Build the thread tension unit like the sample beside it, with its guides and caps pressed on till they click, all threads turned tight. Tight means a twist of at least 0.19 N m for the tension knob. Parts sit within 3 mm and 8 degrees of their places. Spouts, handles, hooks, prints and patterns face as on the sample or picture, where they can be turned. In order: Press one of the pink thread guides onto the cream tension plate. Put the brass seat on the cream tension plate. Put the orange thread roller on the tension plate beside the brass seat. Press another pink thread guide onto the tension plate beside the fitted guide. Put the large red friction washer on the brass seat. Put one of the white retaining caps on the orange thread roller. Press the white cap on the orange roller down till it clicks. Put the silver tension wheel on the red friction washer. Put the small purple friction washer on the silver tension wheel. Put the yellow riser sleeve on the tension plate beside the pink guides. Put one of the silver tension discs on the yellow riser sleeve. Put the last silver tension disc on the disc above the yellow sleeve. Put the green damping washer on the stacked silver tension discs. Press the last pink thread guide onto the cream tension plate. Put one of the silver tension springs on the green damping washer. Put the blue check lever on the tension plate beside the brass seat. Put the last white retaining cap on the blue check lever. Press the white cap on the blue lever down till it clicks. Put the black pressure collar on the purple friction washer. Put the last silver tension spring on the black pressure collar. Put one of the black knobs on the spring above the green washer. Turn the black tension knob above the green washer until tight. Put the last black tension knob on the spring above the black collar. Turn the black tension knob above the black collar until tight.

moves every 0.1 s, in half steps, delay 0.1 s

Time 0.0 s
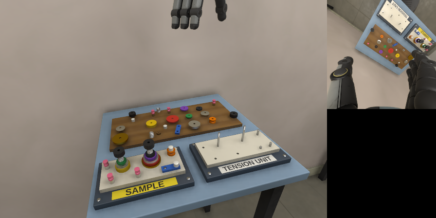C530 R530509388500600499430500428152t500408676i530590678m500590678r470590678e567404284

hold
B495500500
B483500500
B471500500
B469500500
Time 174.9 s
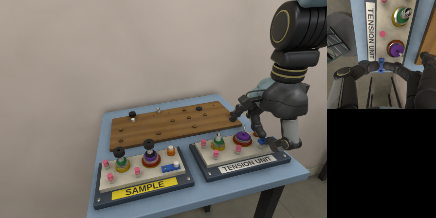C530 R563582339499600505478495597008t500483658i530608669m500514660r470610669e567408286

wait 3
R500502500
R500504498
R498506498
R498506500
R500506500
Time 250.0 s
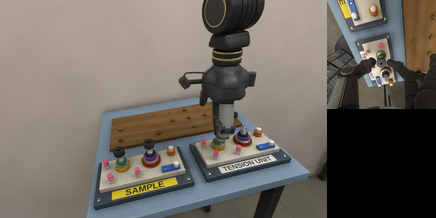C530 R534573343500600500497500600030t500472676i530624657m500525679r470622659e565408285

R502500500500402500500
R500500500500402500500
R500500500500400498500
R500500500500400498500
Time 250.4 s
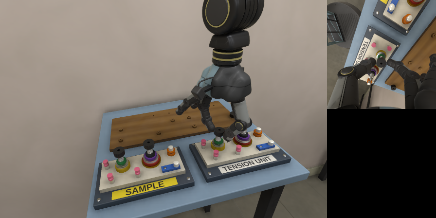C530 R534573343500600500431500573030t500472676i530624657m500525679r470623659e570409288

R500500500500400500500
R500500500500402500500e535506517
R502500500500402500500
R502500500500400500500
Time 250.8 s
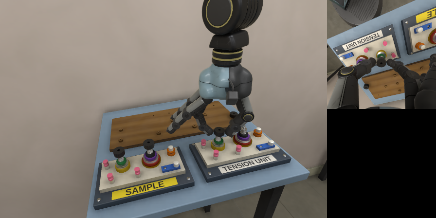C530 R534573343500600500400500509030t500472676i530624657m500525679r470623659e576409291

R500500500500400500500
R500500500500400498500
R500502500500398498500
R500502500500396500500
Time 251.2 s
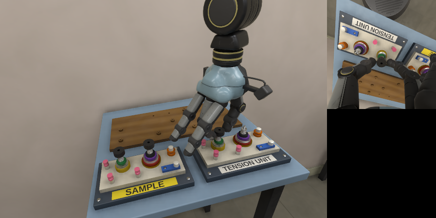C530 R534573343500600500420500440030t500472676i530624657m500525679r470623659e583411294

R502500500500396500500
R500500500500396500500e548518526
R500500500500396498500
R500500500500396498500
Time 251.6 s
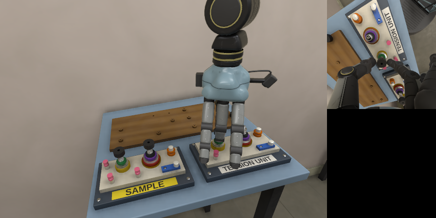C530 R534573343500600500483500401030t500472676i530624657m500525679r470623659e591413299

R500500500500396500500
R500500500498398500500t500502500m500498500r500502498
R502500500500412500500t500505500m500494500
R500500500500432500500t500509500m500491500
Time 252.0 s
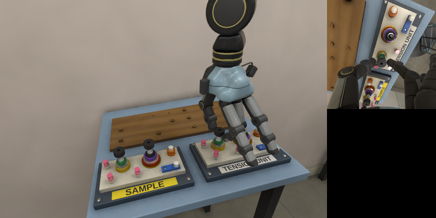C530 R534573343500600500555500417029t500473676i530624657m500525679r470623659e602418305

R500500498500460500500t500511500m500494500
R500502500500484500500t500502499m500497498
R500502500t500503498i500497503m500492497r500500499
Ri500495504r500497502
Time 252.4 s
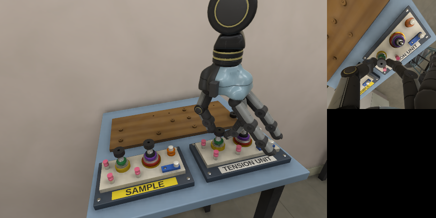C530 R534573343500600500580500440021t500477677i530624657m500522679r470622659e607421307

R500500500500504500500t500504498i500494505m500492497r500496503
R500500500500518500500i500492506m500491497r500497502
R500500500500540500500t500505498i500492506r500499501
R500500500500570500500i500492506r500499500
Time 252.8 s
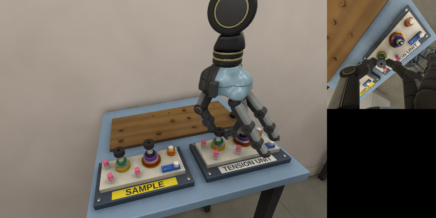C530 R534573343500600500577500436021t500477676i530618662m500521678r470613667e606421307

R498500500500592500500i500492505r500501500
R498500500500604500500i500492505
R500498500500608500500i500492505r500495503
R500498500500606502500
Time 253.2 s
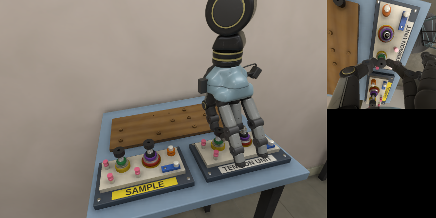C530 R534573343500600500527500404021t500477676i530608669m500521678r470611668e597416302

R498500500500604500500i500494503r500494504
R498498500500602500500i500496502r500495503
R498498502500602500500e466488481
R500498502502602500500
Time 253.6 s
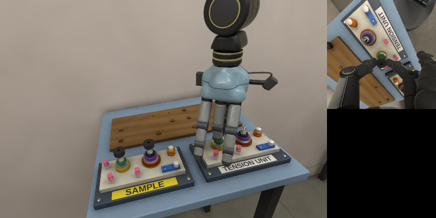C530 R534573343500600500452500412021t500477676i530601673m500521678r470605671e587412297

R500500502500602500500
R500498500500602500500r500498501
R500498500500602500500
R500498500500602500500
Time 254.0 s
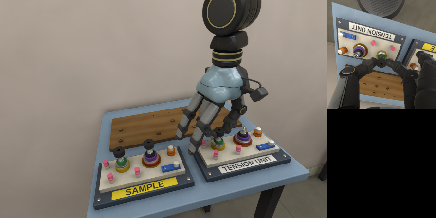C530 R534573343500600500405500467021t500477676i530600673m500521678r470603673e580410293

R500498502500600500500
R500498500500598500500
R500498500500598500500
R500498500500598500500
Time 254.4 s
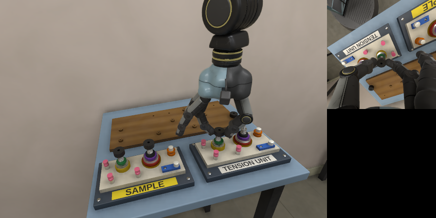C530 R534573343500600500408500539021t500477676i530600673m500521678r470602673e573409290

R500498500500598500500
R500498500502598500500
R500498500502598500500
R500498500500598502500
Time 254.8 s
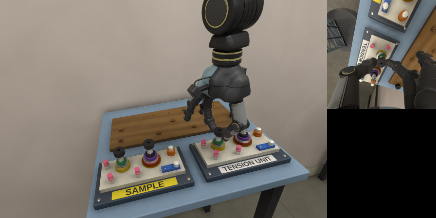C530 R534573343500600500456500590021t500477676i530600673m500520678r470602673e568409287

R500498500500598502500
R500498500500596500500e483500490
R498498500500596500500
R500498500500598500500
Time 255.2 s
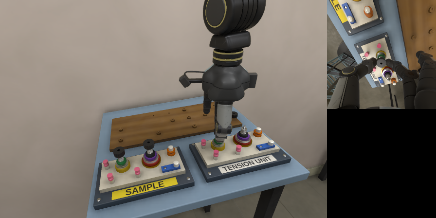C530 R534573343500600500525500597021t500476676i530600673m500520678r470602673e563408284

R500498498500598500500
R498500498500598500500
R500500500500598502500
R500500500500598502500
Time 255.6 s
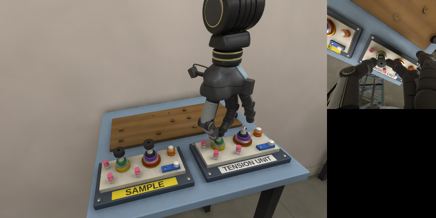C530 R534573343500600500582500557021t500477676i530600673m500521679r470602673e559408282

R500500498500598500500
R498500498498584500500
R498500496498566500500
R498498498500538500500
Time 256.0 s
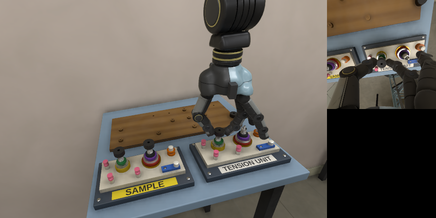C530 R534573343500600500600500494022t500477676i530600673m500522679r470602673e554409280

hold
R500500500500502500500
hold
R500500500500500500500i500501500m500488496r500499500
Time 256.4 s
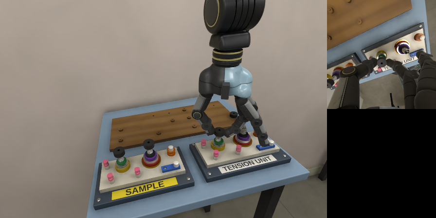C530 R534573343500600500597500476021t500477676i530600673m500521679r470602673e552409279

R500498500500512500500t500512496i500504498m500478491r500502499
R498500500500528500500t500520491i500502499m500466483r500501499
R498500500500548500500t500524489i500498501m500461479r500498501
R498498500500566500500i500495503r500496502
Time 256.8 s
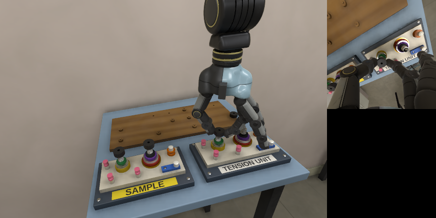C530 R534573343500600500593500464018t500479675i530602672m500520678r470602673e551409279

R498498500500576502500i500494503r500495502e487500493
R498498500500578502500i500495502r500495502
R500498500500578500500t500523490
R498498500500578500500
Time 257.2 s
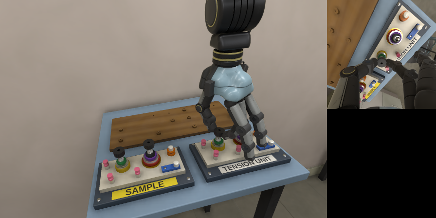C530 R534573343500600500562500421018t500479675i530596676m500520678r470596675e548409278

R498498500500566500500
R500498500500550500500e473506488
R500498500500530500500
hold
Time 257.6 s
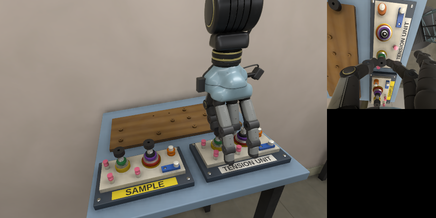C530 R534573343500600500524500403018t500479675i530595676m500520678r470596676e543410275

hold
hold
R500498500500496500500t500514495m500475490e496500496
R500498500500492502500t500502499m500495499e492502495
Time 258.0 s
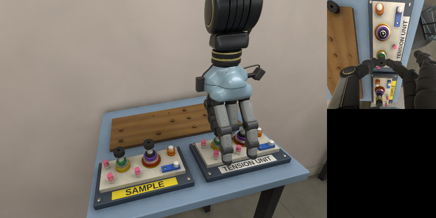C530 R534573343500600500523500403018t500478675i530595676m500520678r470596676e542411275

Rt500499500m500501500e494500495
hold
Rt500499500
Rm500500499
Rt500496500m500503500
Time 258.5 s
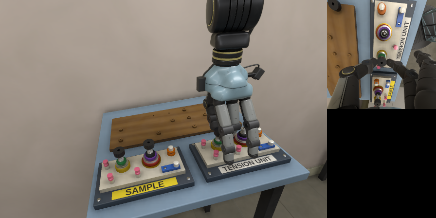C530 R534573343500600500526500403024t500476676i530595676m500523678r470596676e541411274

Rt500494500i500513493m500505500r500513493
R500492500i500520489m500504500r500517491
R500476500t500499500i500520488m500500499r500516490e500494476
R507466511500486500500t500499500i500516489m500500499r500515490e498494474
R519464530502466498500i500511492r500513490e509494493
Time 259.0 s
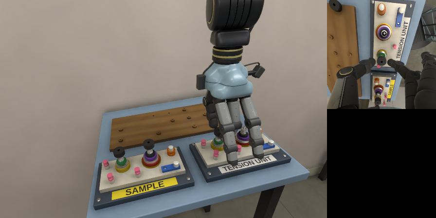C530 R534571343500600500526500403032t500471676i530613666m500527678r470611668e541410272

R530478549500448498500i500507494m500501500e516498520
R535496557500436500500i500503497r500504497e514508541
R535512559500432500500i500502498r500505496e513514553
R537518560502430500500i500505496r500504496e515514560
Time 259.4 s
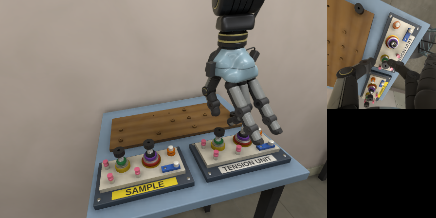C530 R539567351500600500556500417032t500471676i530621660m500527678r470621660e543410275

R539518560502428500500r500501499e517516562
R539518562502424500500i500503497r500501499e521518562
R539520562500424498500r500503497e525520562
R538520564502424498500r500503497
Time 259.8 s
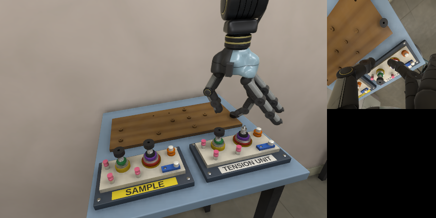C530 R546570364500600500590500457033t500471676i530625657m500527678r470622659e546414288

R538522564502424500500
R539522562502424500500r500503497
R537522558500430500500
R530520549500440500500
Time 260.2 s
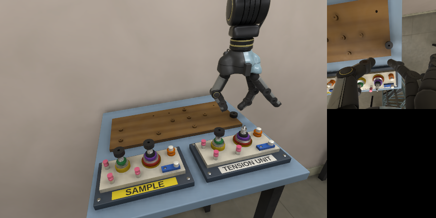C530 R554575377500600500599500511033t500471676i530625657m500527678r470622659e553418301

R523518536502452500500
R514514523502468500500
R509510513502484500500
hold
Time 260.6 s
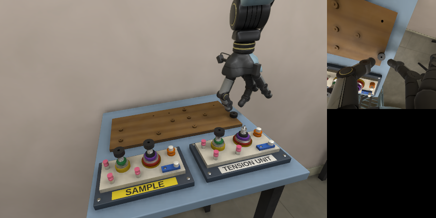C530 R559579385500600500589500545033t500471676i530625657m500527678r470622659e558422309

hold
R500500500500500500500
hold
hold
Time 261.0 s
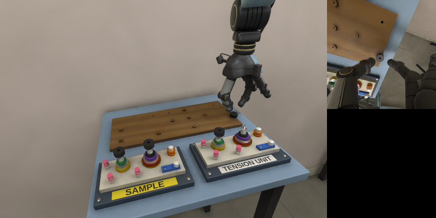C530 R559580386500600500588500547033t500471676i530625657m500527678r470622659e558423310

hold
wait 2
R498502496
R499506494
R499516494
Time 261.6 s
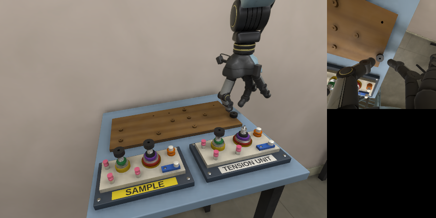C530 R559580386500600500588500548033t500471676i530625657m500527678r470622659e558423310

R498524496
R498528498
R500528498
R500522500
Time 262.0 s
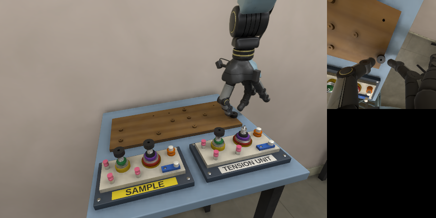C530 R559584385500600500588500548033t500471676i530625657m500527678r470622659e557424312

R500514500
hold
R500502498
Rt500501500m500499500r500502498
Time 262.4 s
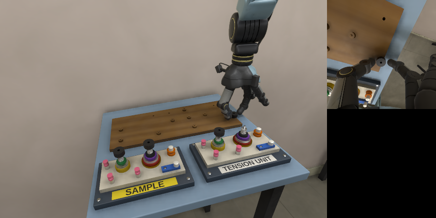C530 R559587385500600500588500547033t500471676i530625657m500527678r470622659e557426314

Rt500505500m500496500
Rt500508500m500492500
Rt500511500m500490500r500503497
Rm500493500
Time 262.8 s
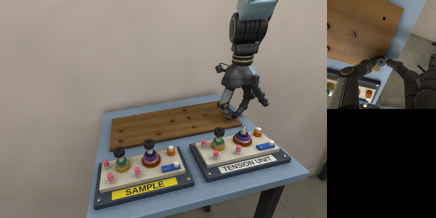C530 R559587385500600500588500547024t500475676i530625657m500522678r470621660e557426314

Rt500502499i500498502m500497499r500502498
Rt500502498i500493506m500494497r500498501
Ri500493506r500496503
Rt500507498i500492506m500491497r500496503
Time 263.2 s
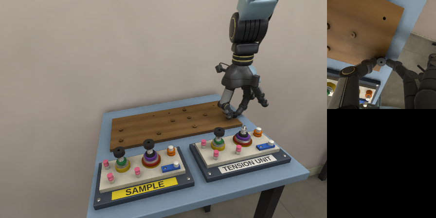C530 R559587385500600500588500547023t500475676i530621660m500521678r470617663e557426314

Ri500492506m500492498r500498501
Ri500492506
Ri500492505r500502499
Ri500493505
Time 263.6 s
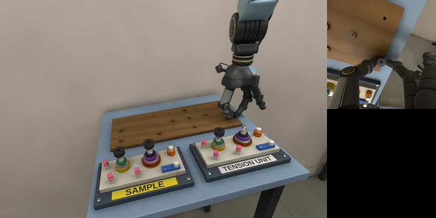C530 R559587385500600500588500547022t500476676i530612667m500522678r470609670e557426314

R500498500i500494504r500504497
R498492500500498500500i500495503
R499484494500492500500t500505499i500498501m500492498
R497478488500482500500t500504499i500501499m500493498r500505496
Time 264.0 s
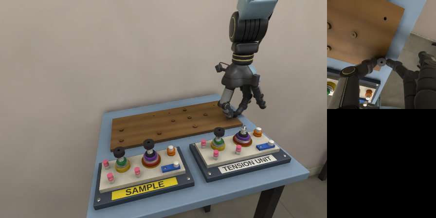C530 R559586385500600500587500548022t500477676i530604672m500522678r470609670e557426314

R494474475500464500500i500504497r500506495
R493472465500446500500i500504497r500507495
R492470455500434500500i500504498
R490468449500428500500
